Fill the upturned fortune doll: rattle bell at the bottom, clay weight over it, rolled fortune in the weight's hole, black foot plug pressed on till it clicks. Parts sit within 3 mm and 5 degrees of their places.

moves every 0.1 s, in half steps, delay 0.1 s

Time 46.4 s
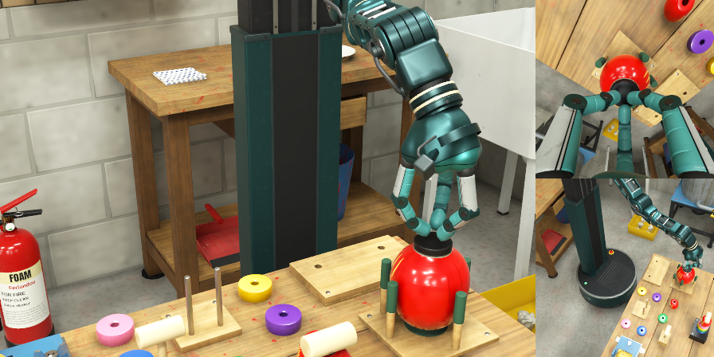C524 R552609452500600500443500582014t500483650i512507650m487508650e534549532

Rm497502502
hold
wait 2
R500502500
R500506500
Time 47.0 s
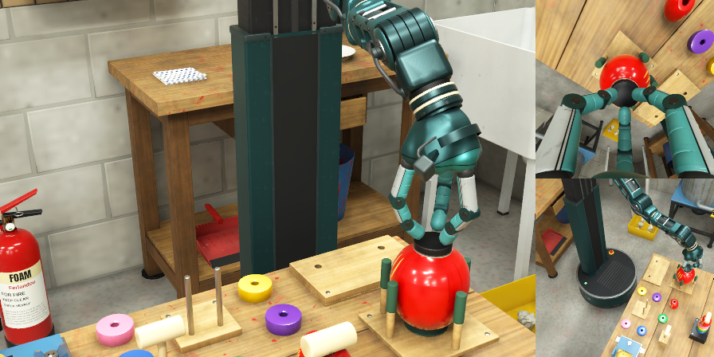C524 R552609452500600500443500582024t500480653i518510652m482510653e534549532

R500508500
R500510500
R500512500
R500514500
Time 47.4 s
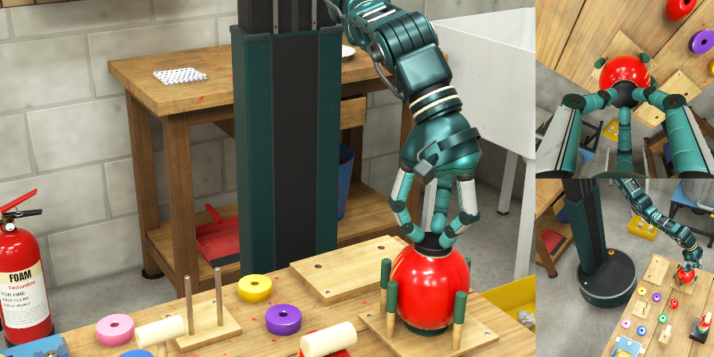C524 R552611452500600500443500582024t500480653i518510652m482510652e534548531

R498518501
R498522501i500500501
hold
R499522503
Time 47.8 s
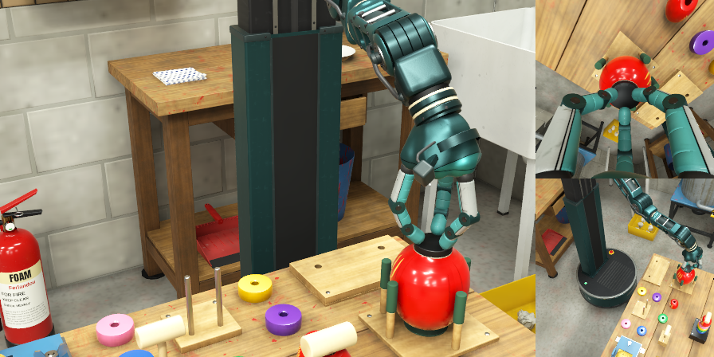C524 R552611451500600499443501582024t500480653i518510652m482510652e534548531

hold
Ri500500501
hold
R499512503t500493500i506503501m495503501
R499498503t500486499i512507501m488507501
R499474503500500500500t500477499i519511500m481511500
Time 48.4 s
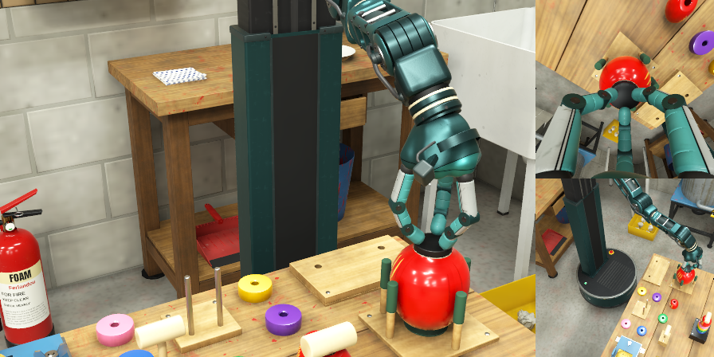C524 R552611452500600499443500582024t500480652i518510652m482510652e534548531

R499446506496500498500t500479499i523513499m477513499
R497434514489500491500t500484500i517510499m483510499
R494440523480500485500t500492501i509505500m491505500
R490456534475500481500
